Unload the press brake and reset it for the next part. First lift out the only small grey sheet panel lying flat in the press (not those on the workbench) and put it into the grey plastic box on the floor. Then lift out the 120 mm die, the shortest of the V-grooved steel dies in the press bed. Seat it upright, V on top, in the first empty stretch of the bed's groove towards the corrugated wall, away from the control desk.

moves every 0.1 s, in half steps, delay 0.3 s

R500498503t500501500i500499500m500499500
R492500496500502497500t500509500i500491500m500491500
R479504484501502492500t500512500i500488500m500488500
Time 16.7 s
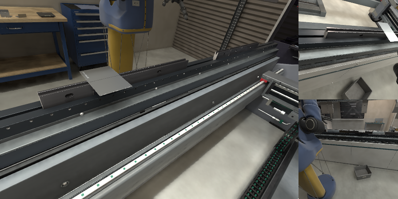C537 R548533550499551414411460478152t500408677i515590678m485590678e488401611

R463510466503504485500t500511500i500489500m500489500
R447516450506508479500t500509499i500490499m500490499e457496434
R436522439506510474500t500507500i500489500m500489500e444498421
R428524433507510471500t500506500i500489500m500489500e432500411
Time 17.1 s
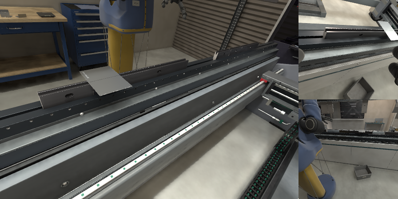C537 R544534546500552414408466479137t500420677i515578679m485578679e484400606

R422524430507510468500t500506500i500489500m500489500e422504401
R422524430507510468500t500507500i500489500m500489500e415508399
R422524430505512469500t500507500i500489500m500489500e408516397
R422524430505512469500t500508500i500489500m500489500e399522396
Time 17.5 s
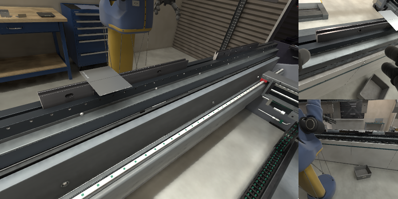C537 R529540531506556417402487485116t500428677i515566678m485566678e470400588

R430522436505510472500t500508500i500489500m500489500e397526406
R442518447506508476500t500509500i500488500m500488500e400532409
R450516456504508481500t500509500i500488500m500488500e395548400
R454514458503508482500t500509500i500488500m500488500e390560394
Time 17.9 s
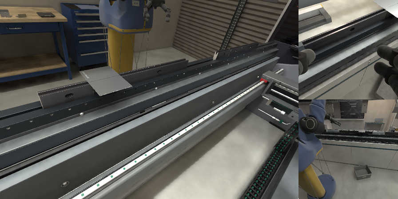C537 R513546515512558419401511493094t500437677i515553678m485553678e449404568

R454516458503506482500t500509500i500488500m500488500e381570399
R455512459503506482500t500511500i500488500m500488500e377574410
R455514459503506482500t500511500i500487500m500487500e375582420
R458514462502506480500t500512500i500494500m500494500e374586428
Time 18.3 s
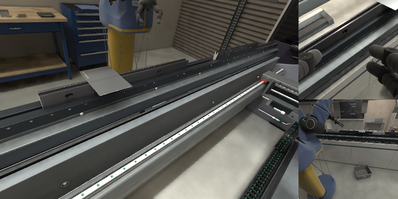C537 R503550505517559421403525498069t500447677i515539678m485539678e425415548

R458512462502506480500t500512500i500494500m500494500e372592438
R458512462503506482500t500513500e368598449
R458514462504506483500t500505500i500498500m500498500e364606460
R461514463503506482500t500507498i500493498m500493498e366612469
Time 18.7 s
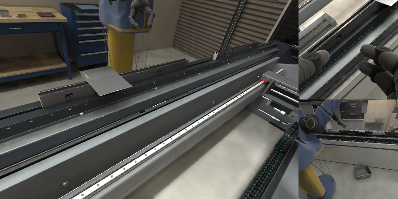C537 R493553495521559422408538504045t500461677i515528678m485528678e399431533

R461512463503506482500t500504500i500499500m500499500e368618478
R459512464501506483500t500508498i500495499m500495499e369622487
R459512464503506482500t500500501i500502501m500502501e370630497
R462512464503506482500t500501500e373636505
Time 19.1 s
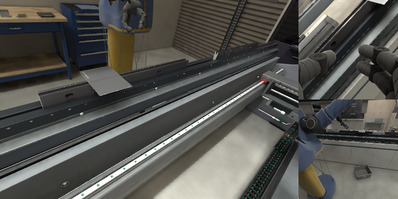C537 R484556486525558423414549509031t500470676i515523677m485523677e373452527

R461512463503506482500
R462514464503506482500
R461512463503506482500i500501500m500501500
R461512463501506483500
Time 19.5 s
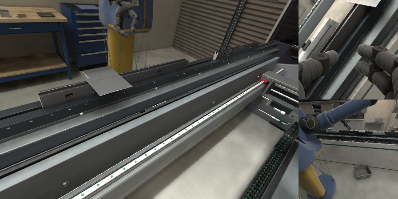C537 R475559478529557423421560515030t500472676i515525678m485525678e348477528

R461512463501504483500
R461512463503504482500
R456514461504506481500
R454512458503508479500e441644560
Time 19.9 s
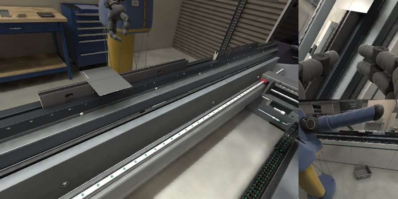C537 R467563469533555423430569520030t500473676i515525678m485525678e330505534

R451514455503508479500e448626565
R438518442505510475500e444626579
R429522434504510471500
R428522433504510468500
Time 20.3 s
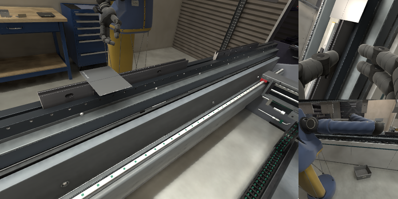C537 R457566459536553424441577526030t500473676i515525678m485525678e319532544

R426524431504510468500e471604577
R433520433504510471500e476568562
R441518442504510473500e478526548
R455514456503508479500e479496534
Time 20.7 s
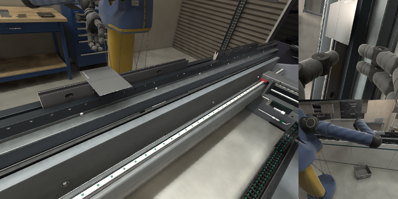C537 R442572444542549423461586533030t500473676i515525678m485525678e310554560

R467508470501504486500e481486524
R481500484501502492500
hold
hold
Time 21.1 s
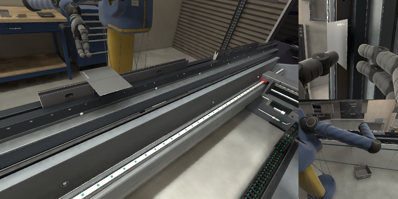C537 R431575433545544422477590538030t500473676i515525678m485525678e306554567

hold
hold
hold
hold
R502494506
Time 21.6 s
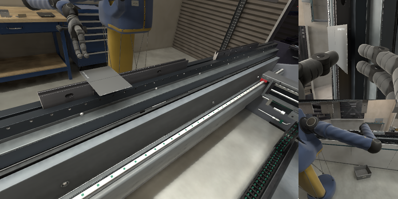C537 R430576433545544422478590538030t500473676i515525678m485525678e306554568

R502492506
hold
R503496503
hold
Rt500504500i500496500m500496500
R507502496497498500500t500503499i500497499m500497499e500488497
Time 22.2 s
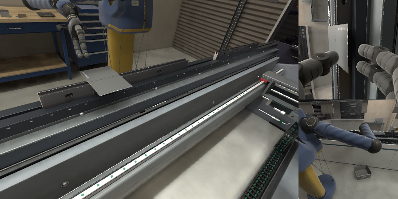C537 R431575433545544422478590538030t500473676i515525678m485525678e306554567

R517510486496494498500t500512496i500490497m500490497e499468490
R529520473493488495500t500502499i500497499m500497499e503450479
R538528465492484494500t500510497i500491498m500491498e507436468
R543530461489484493500t500495502i500503501m500503501e518442459
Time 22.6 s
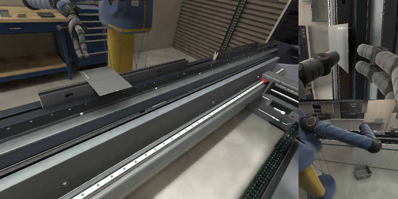C537 R432576432546543422478590537025t500476676i515523678m485523678e306550566

R546528458489484493500t500504500i500497500m500497500e525454452
R542518460493488495500t500494503i500505502m500505502e528456450
R534514463496494498500e530460451
R531504469e532462452
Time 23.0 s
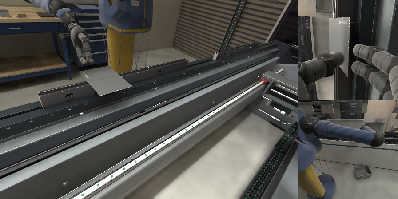C537 R441582424556537426478593530014t500481674i515517677m485517677e310538557

R527500470499500498500e531466456
R523500475
R520498480
R512496493
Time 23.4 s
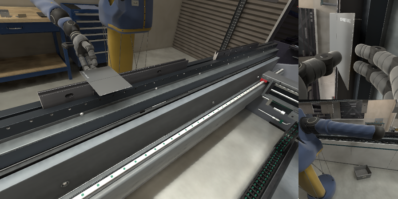C537 R448585415560534427478594526021t500477677i515521678m485521678e316530548

R503498500
hold
hold
hold
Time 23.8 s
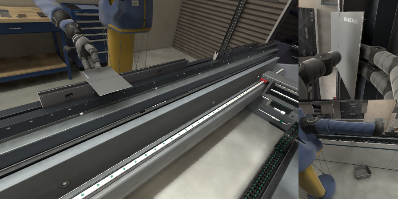C537 R451586411560534427478594526022t500477677i515521678m485521678e319529544

hold
R498496501
R497496503
hold
hold
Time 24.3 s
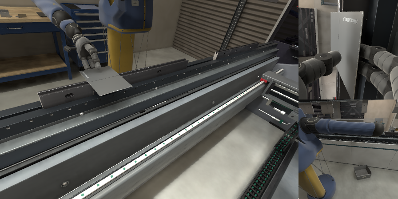C537 R451586411560534427478594526022t500477677i515521678m485521678e319529544

hold
Rt500505500i500495500m500495500
hold
Rt500505500i500495500m500495500
Rt500505500i500495500m500495500
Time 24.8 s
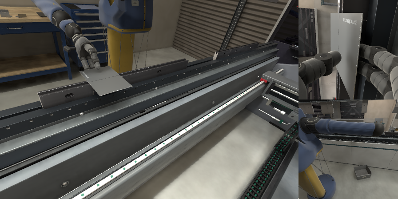C537 R451586411560534427478594526022t500477677i515521678m485521678e319529544

Rt500505500i500495500m500495500
Rt500505500i500495500m500495500
Rt500505500i500494500m500494500
Rt500505500i500494500m500494500
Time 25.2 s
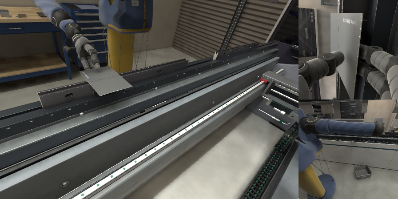C537 R451586411560534427478594526009t500484677i515515678m485515678e319529544

R501486504t500501499i500499499m500499499
R501470504t500510495i500492496m500492496
R500448506497500500500t500520489i500484492m500484492
R497426505496500498500t500527484i500479489m500479489
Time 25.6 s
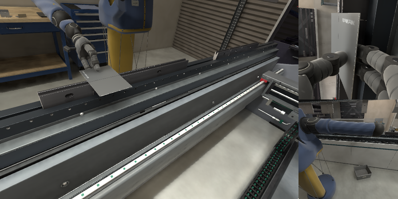C537 R451586411560534427478594526000t500488677i515510679m485510679e319529544

R496410508496500495500t500525485
R498402510496500495500t500526486i500479490m500479490
R492402515t500526485
R484404524496500498500m500480490
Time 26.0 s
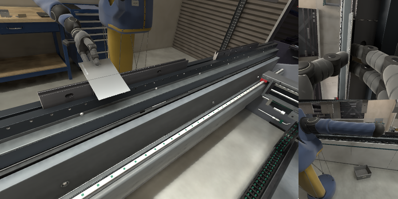C537 R450574412560532427479595525000t500490675i515509677m485509677e316529547

R470418541
R452438561500500500500e460534558
R441464579504498502500e456546571
R434484587505498503500e455548580
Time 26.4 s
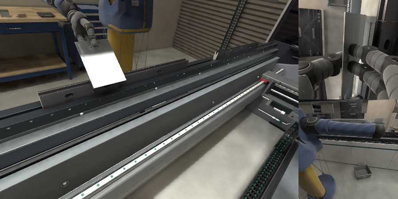C537 R448555416560530426481595523000t500490676i515509677m485508677e312531553

R433496588507500505500e456544584
R431510589508500506500e459546587
R432514586508502506500e463538586
R432524584508506506500e466532587
